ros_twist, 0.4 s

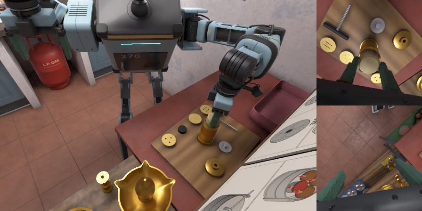R 411 -283 323, 0 0 -100, 0 100 0, 110. L 543 235 153, 1 -1 -100, 89 -45 1, 45. Base. Camera 911 -22 628, -67 11 -74, 11 99 5

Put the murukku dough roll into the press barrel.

right_twist: {linear: {x: 0.000, y: 0.000, z: 0.000}, angular: {x: 0.00, y: 0.00, z: 0.00}}
right_gripper: {position: 0.110}
left_twist: {linear: {x: 0.000, y: 0.001, z: -0.044}, angular: {x: 0.00, y: 0.00, z: 0.00}}
left_gripper: {position: 0.040}
cmd_vel: {linear: {x: 0.000, y: 0.000}, angular: {z: 0.000}}
